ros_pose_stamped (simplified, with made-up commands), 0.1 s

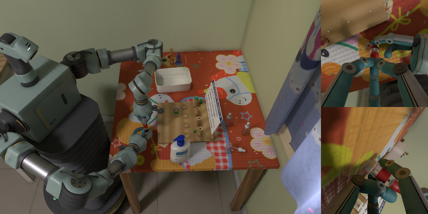R 386 210 23, -15 89 -43, -10 42 90, 29, tips 0 29 103, 20 9 153, -17 4 151. L 383 220 104, 0 0 -100, 60 -80 0, 0, tips 0 5 146, 6 -4 147, -6 -4 147. Base. Camera 828 -375 1102, -32 55 -77, 88 48 -3
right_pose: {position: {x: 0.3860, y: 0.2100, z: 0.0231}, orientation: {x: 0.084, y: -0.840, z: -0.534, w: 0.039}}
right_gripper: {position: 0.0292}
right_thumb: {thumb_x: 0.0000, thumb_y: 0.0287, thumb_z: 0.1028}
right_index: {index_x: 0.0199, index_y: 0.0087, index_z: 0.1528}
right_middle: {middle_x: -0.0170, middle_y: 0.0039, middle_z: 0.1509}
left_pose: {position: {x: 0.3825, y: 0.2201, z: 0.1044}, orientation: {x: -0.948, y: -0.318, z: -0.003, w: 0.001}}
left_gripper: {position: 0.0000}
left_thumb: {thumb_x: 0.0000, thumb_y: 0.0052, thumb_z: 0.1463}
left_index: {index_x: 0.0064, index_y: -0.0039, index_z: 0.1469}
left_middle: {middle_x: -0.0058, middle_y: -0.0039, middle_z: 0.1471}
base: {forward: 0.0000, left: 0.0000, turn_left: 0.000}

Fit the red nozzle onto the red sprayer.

right_pose: {position: {x: 0.3863, y: 0.2108, z: 0.0216}, orientation: {x: 0.084, y: -0.841, z: -0.533, w: 0.040}}
right_gripper: {position: 0.0145}
right_thumb: {thumb_x: 0.0000, thumb_y: 0.0283, thumb_z: 0.1023}
right_index: {index_x: 0.0012, index_y: 0.0020, index_z: 0.1454}
right_middle: {middle_x: -0.0003, middle_y: 0.0022, middle_z: 0.1450}
left_pose: {position: {x: 0.3829, y: 0.2208, z: 0.1098}, orientation: {x: -0.948, y: -0.318, z: -0.001, w: 0.002}}
left_gripper: {position: 0.0088}
left_thumb: {thumb_x: 0.0000, thumb_y: 0.0002, thumb_z: 0.1398}
left_index: {index_x: -0.0041, index_y: 0.0026, index_z: 0.1364}
left_middle: {middle_x: 0.0047, middle_y: 0.0026, middle_z: 0.1361}
